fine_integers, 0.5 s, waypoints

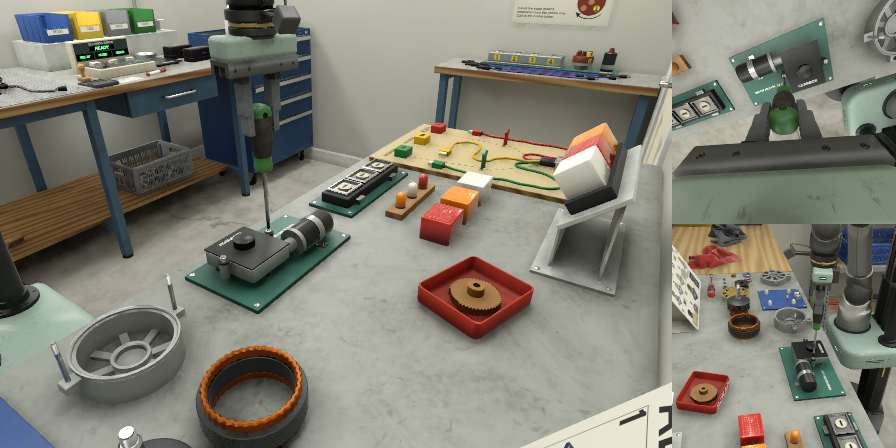R 333 418 229, 0 0 -100, -23 -97 0, 31. Base. Camera 784 -44 415, -50 72 -48, 82 57 0
33323,41788,22891,31187,-3643,-11,3100,0,0,0

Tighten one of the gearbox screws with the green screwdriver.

33296,41742,22213,29681,-10304,-46,2166,3,47,0
